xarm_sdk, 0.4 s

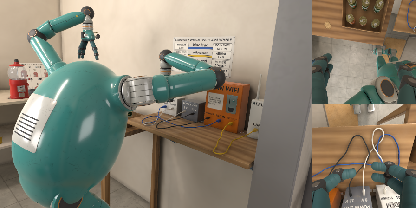R 436 -98 956, 7 3 -100, 9 99 4, 28, tips 0 -23 130, 12 22 131, -12 21 130. L 276 333 1167, 0 0 -100, 0 -100 0, 126, tips 0 75 145, 12 -74 147, -12 -74 147. Base. Camera -534 -771 1209, 78 59 -22, 61 -79 4
right.set_servo_cartesian([436.4, -98.1, 956.4, 177.6, 3.9, 174.4])
right.set_gripper_position(187)
right.move_thumb(0.0, -23.4, 130.0)
right.move_index(11.5, 21.6, 130.6)
right.move_middle(-11.5, 21.2, 130.4)
left.set_servo_cartesian([276.0, 333.3, 1166.7, 179.9, 0.0, 0.0])
left.set_gripper_position(850)
left.move_thumb(0.0, 75.1, 145.4)
left.move_index(11.5, -74.1, 146.5)
left.move_middle(-11.5, -74.1, 146.5)
base.move(0.0, 0.0, 0.0)

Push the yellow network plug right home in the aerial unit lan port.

right.set_servo_cartesian([464.7, -208.5, 943.0, 177.6, 4.7, 174.1])
right.set_gripper_position(111)
right.move_thumb(0.0, -18.9, 127.9)
right.move_index(11.5, 17.2, 129.6)
right.move_middle(-11.5, 15.9, 129.4)
left.set_servo_cartesian([275.8, 333.1, 1166.6, 180.0, 0.0, 0.0])
base.move(0.1, 0.0, 0.0)
